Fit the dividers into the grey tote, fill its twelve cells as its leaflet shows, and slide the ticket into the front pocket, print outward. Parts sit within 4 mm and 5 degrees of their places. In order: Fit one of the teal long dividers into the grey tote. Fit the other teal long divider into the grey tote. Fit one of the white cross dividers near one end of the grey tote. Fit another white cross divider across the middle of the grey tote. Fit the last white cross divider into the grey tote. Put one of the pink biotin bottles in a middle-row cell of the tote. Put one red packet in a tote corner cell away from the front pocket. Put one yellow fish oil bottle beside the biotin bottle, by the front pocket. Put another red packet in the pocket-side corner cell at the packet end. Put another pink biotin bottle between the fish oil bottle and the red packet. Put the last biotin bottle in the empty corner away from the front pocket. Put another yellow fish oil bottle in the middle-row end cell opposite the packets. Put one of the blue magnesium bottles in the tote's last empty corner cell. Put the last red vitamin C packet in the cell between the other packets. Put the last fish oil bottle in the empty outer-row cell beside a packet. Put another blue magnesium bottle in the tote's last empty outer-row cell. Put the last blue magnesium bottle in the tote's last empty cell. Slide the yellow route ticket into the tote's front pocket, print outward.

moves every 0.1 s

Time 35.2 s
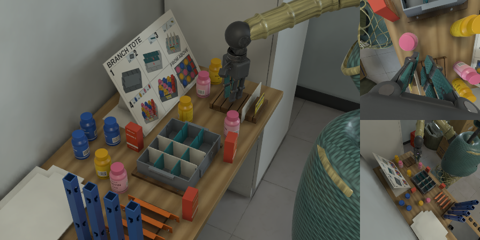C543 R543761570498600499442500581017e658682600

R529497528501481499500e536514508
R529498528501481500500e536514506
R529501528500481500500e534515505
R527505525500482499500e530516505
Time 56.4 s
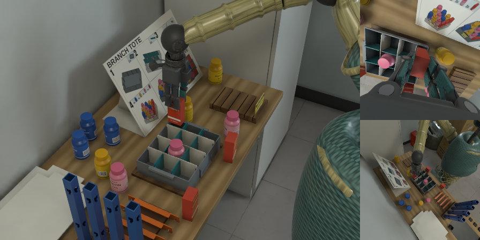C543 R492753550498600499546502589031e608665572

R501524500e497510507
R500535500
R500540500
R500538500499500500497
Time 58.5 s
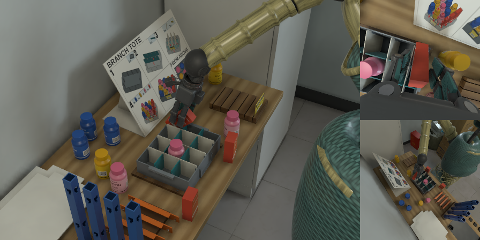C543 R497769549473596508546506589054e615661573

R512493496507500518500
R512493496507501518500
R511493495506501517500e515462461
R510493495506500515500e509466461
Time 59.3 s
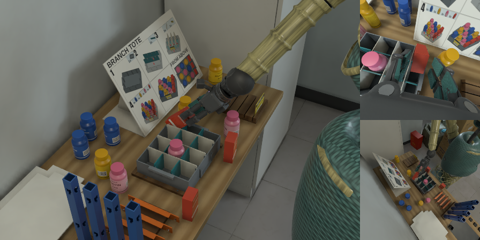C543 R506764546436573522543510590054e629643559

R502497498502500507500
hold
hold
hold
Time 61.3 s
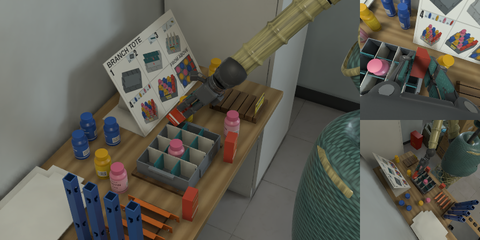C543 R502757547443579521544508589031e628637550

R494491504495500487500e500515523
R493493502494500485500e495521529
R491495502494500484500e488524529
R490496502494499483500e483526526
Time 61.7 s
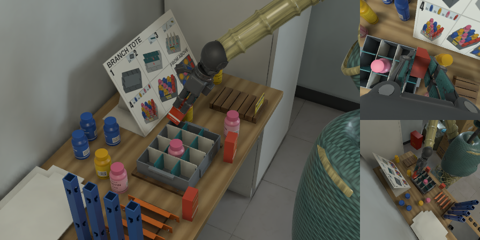C543 R498754549462591514546505589031e626645561

R490496502493499483500
R490495502494500484500
R490495503494500484500
R491495502494500484500
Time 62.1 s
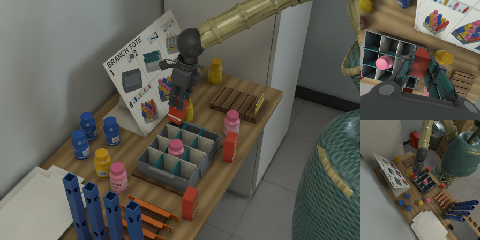C543 R494752550486599504547503588031e616655567

R492497503495500486500
R494497502497500490500
R497498500498500495500
hold
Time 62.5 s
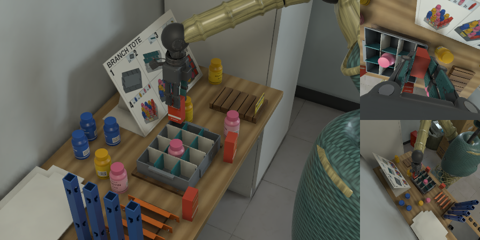C543 R492751550499600499547501588031e608660567

hold
R500500500501500500500
hold
R500504499
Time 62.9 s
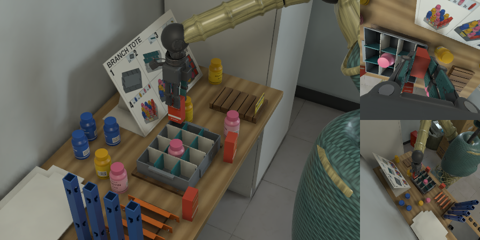C543 R492752550499600500547501588031e607660567

R501509499500500501500e500505506
R501517499
R500525500
R500535500
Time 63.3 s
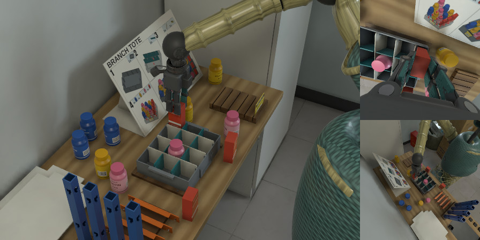C543 R493760550498600500547501588031e606662569

R500540499e490515507
R501533500e492514507
R501520500499500500509e495508504
R500508499e498503501
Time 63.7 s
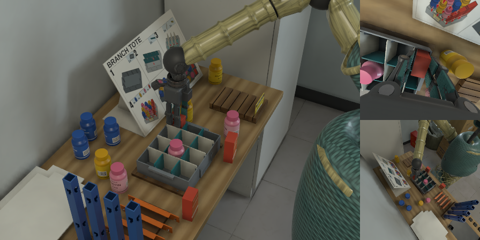C543 R493773550498600499547502588041e603667571

hold
hold
hold
hold
R501485501
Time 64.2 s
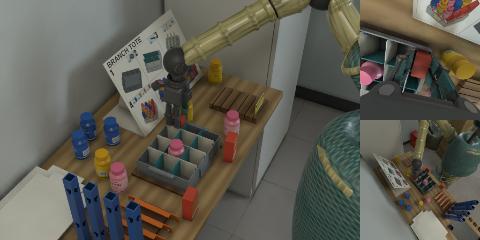C543 R493773550498600499547502588040e602668571

R502471505500500500504
R508466517e519490504
R514472530e525495512
R518483542e527500516
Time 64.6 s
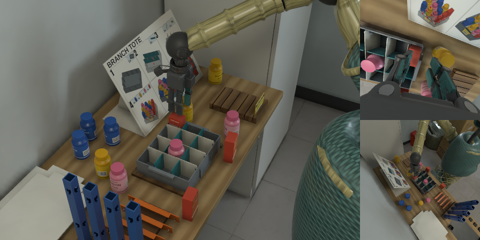C543 R496761557498600499547502588044e610664573

R521493546500500500504e526503518
R521497546e525506518
R521498547501500499500e524506517
R522498547e523507516
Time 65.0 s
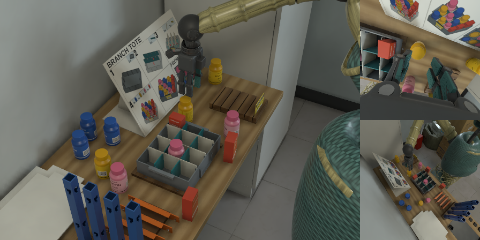C543 R505758577498600499547501588048e621666581

R521497547500500499505e523507516
R521497547e522508515
R521498547e521507513
R521498547e520508512
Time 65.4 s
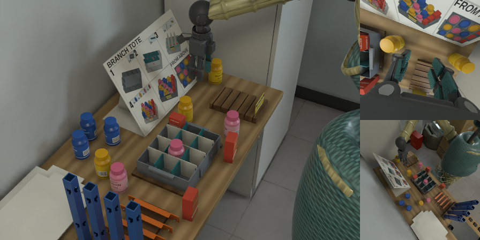C543 R514757598499600499547502588053e631669587

R521497547501500500504e519509512
R521498547e518509511
R521498546e516509511
R520500545e514510510
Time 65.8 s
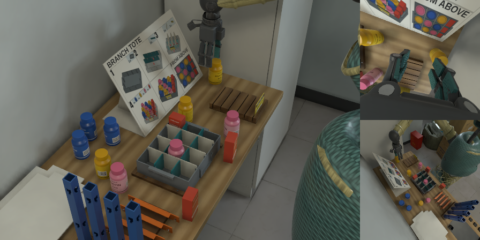C543 R524756619498600499547501588057e639674593

R519505541e511512510
R514512529e506512509
R507516516500500499503
R502514505
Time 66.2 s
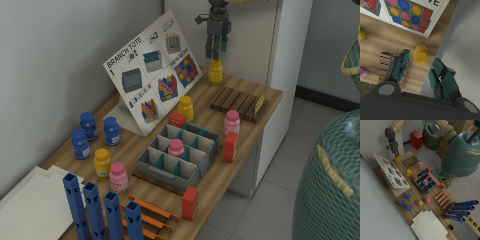C543 R530761632499600499547501588058e642679596

R500509500
R500504499
hold
hold
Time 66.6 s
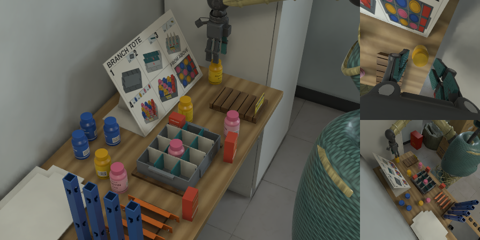C543 R530764632500600499547501588060e642679597

hold
R500500500
hold
R499502500
R499508500
R500515500
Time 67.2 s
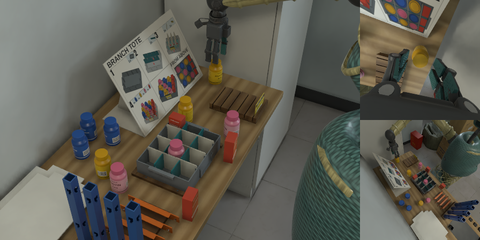C543 R530765632500600499547501588060e642680597

R500518500
R500516500e500508505
R500510500
hold
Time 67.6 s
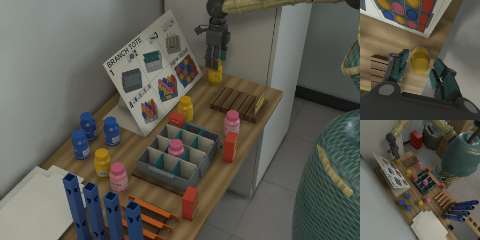C543 R530772632500600499547501588060e641683599

hold
R499498499500500501474
hold
R500500500
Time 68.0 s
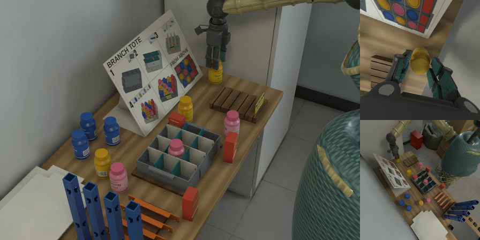C543 R530772632499600499547501588038e641683599

hold
hold
hold
R500484499
R500466497
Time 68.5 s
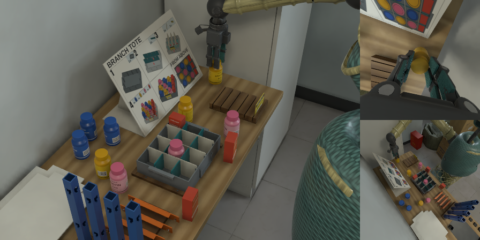C543 R530770632499600499547501588038e642682598

R498452490e503480489
R496450482501500499500e502479487
R494455472e501477485
R492461462
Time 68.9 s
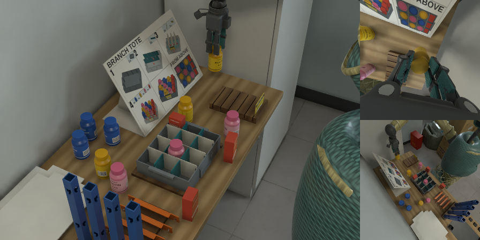C543 R528750625499600500547500588038e643672593

R491472454
R490482449e498481485
R490492447e496485487
R490497445e494486487
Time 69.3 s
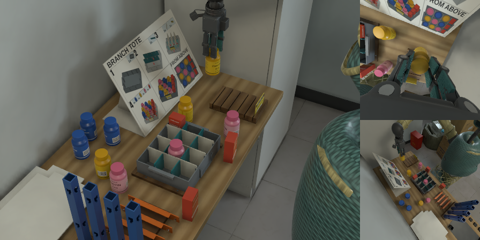C543 R524741604499600501547500588038e642663586

R489500444e491486486
R489500445e490486485
R490501445e488487485
R490501445e487488484
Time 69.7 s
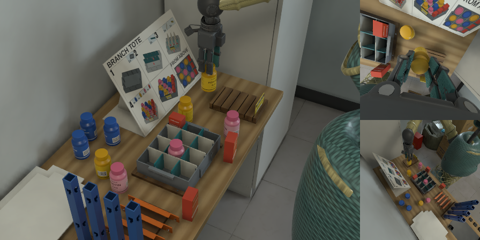C543 R520741580499600500547500588038e637657579

R489500445e485488483
R489501446e484488482
R489500445e483488481
R490500445e482489481
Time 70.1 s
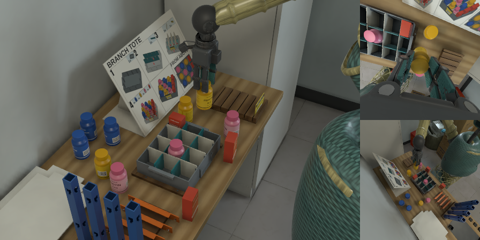C543 R515742556499600500547500588038e630652571

R489501445e481489480
R489501446e480490478
R489501446e480491477
R490501446e479491476
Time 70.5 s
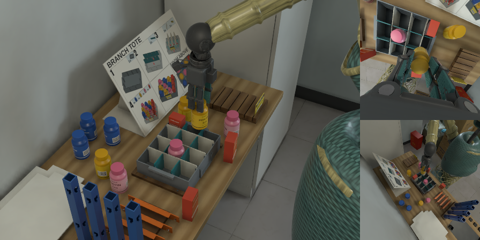C543 R510742532499600500547500588038e622647561

R490503447e478492476
R491507451e478495478
R493513465e482499485
R496517481e486503493
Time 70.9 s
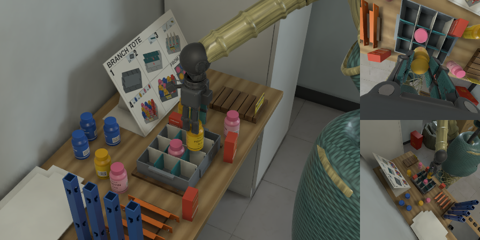C543 R507745512499600500546500589038e612644551

R498515493
R500509499
R501504500
R500502500500501500500
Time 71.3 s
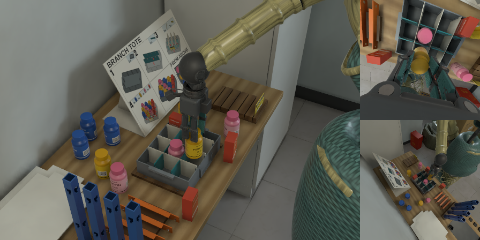C543 R506750510499600500546501589038e610646551

hold
R500500500500500500500
hold
hold
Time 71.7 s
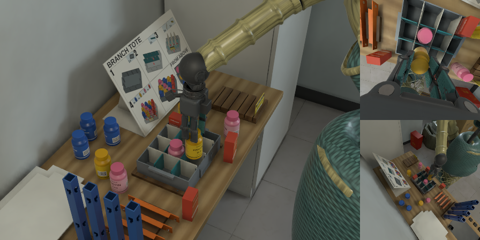C543 R506750510499600500547501588038e610646551

R500502499500500501500
R499506499
R500515500500499501500
R500524500
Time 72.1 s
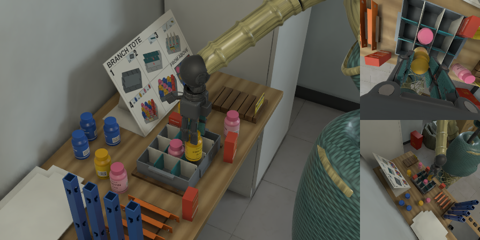C543 R506754510498600500546501589038e609646551

R500534500e487511504
R500538500e484513505
R501532500
R500519500500500500510
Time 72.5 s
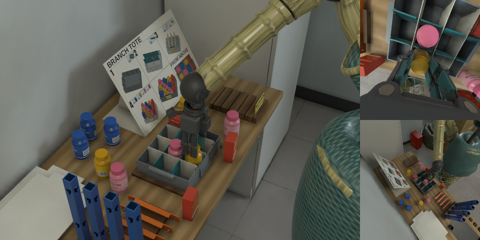C543 R506769510498600499546502589038e603651552

R501508499
hold
R500500500
hold
hold
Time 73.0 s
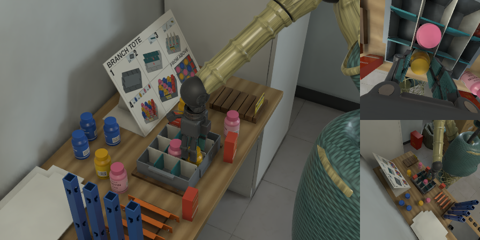C543 R506771510498600499546502589048e602651552

R502485501500499500503
R507471503500498500509
R521468510500496500500e531490512
R534475518500494499506e540492520
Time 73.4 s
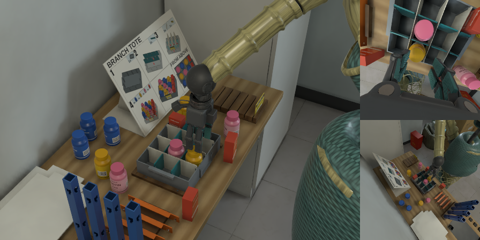C543 R512760513498600500542501591060e610648554

R541484523500493499500e545494523
R545493523500493499505e545496522
R545500523500493499500e543499521
R541505522500494499500e538501520
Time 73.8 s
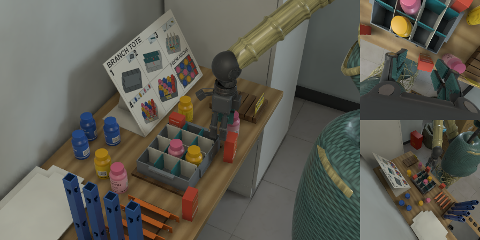C543 R531758523498600499533501594069e629646563

R530512515500495499500e523504515
R517517508e507505509
R506515503500498499500e498505504
R501510501e496503501
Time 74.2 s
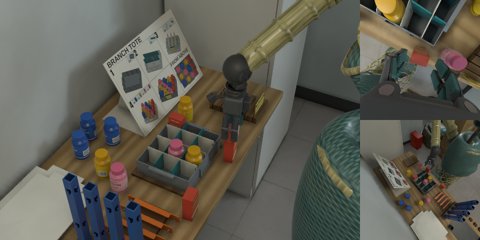C543 R537764527499600499528501596069e635648568

Re496502500
R500502500
hold
hold
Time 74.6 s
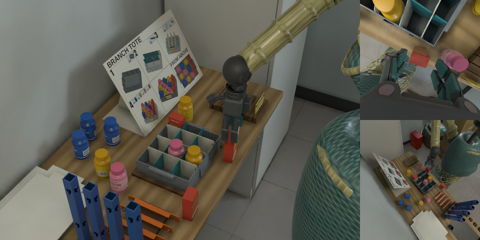C543 R537765527499600499529501596069e634648568

hold
R498507499501502500500
R497515498501504500500
R498519498500503500500
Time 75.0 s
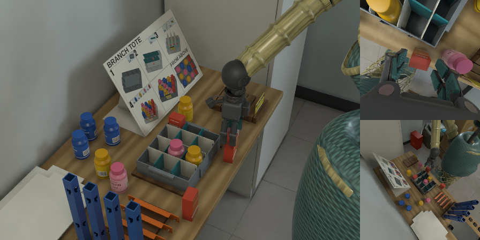C543 R536769526499600500532500595069e631648567

R500518500e491506503
R501512501e495506504
R500504500
hold
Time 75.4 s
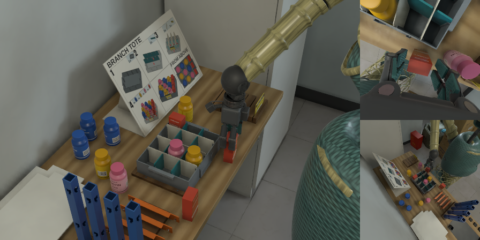C543 R536773526499600500532501595069e629650568

R500499499500500500477
hold
hold
hold
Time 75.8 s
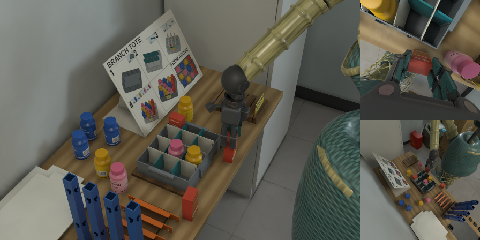C543 R536773526499600500532501595048e629649568

R500501500
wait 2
R500493500500496500500
R500485500500491500500
R500480500500486500500
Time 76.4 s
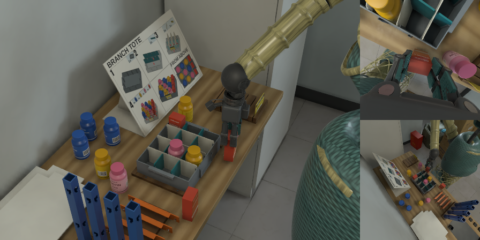C543 R536770526499600500526501597048e631650568

R500479500500482500500
R499479500500481500500e510508513
R499480499500481500500e509509513
R499480500500482500500e508508511
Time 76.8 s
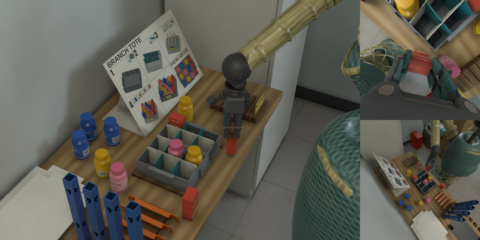C543 R536761526499600500499500600048e635652573

R499480500500481500500
R498480501500481500500
R496480502500481500500
R493482503500482500500
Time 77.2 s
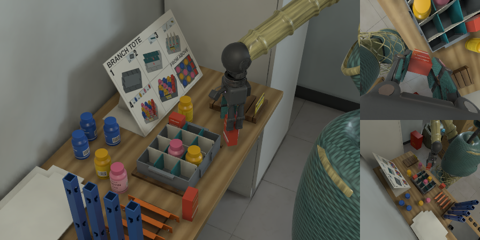C543 R536752527499600500471500596048e638655577

R491484504499482500500e498511510
R487486506499481500500e494514512
R485489508500481500500e491514510
R483493508501481500500e488513508
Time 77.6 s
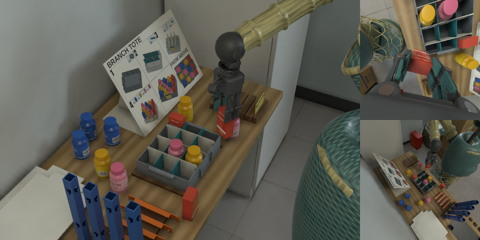C543 R531746529499600499445501584048e636660581

R483496508500481500500
R482499509500482500500
R482502510500482500500
R484506508500482500500e487518509
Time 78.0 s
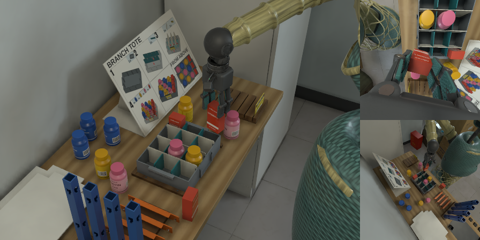C543 R523745533500600499424501565048e630666584

R488510506500483501500e489518510
R493511504500486501500e492514508
R497509501500489500500
R499508499
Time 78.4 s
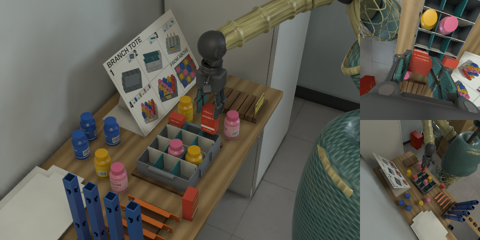C543 R520749535500600499412501548048e626672588

R500507500
R500504500500500501500
R500502500
hold
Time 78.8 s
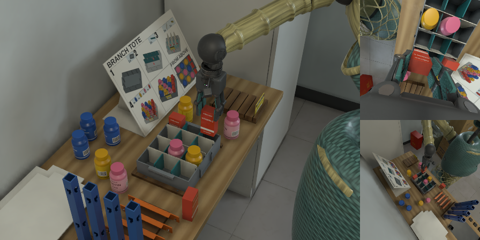C543 R520752535499600499411500546048e626673588

hold
hold
R500501500500500499500
R501504500
R501514500
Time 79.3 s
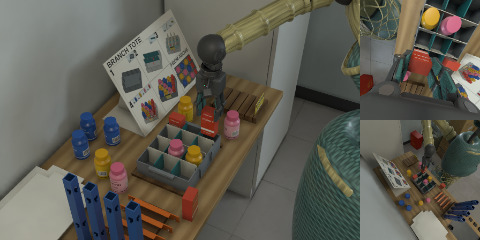C543 R520753536500600499411501546048e626673588

R501524500e495512506
R500535500e492517508
R500539500e490516506
R500532499e492512505
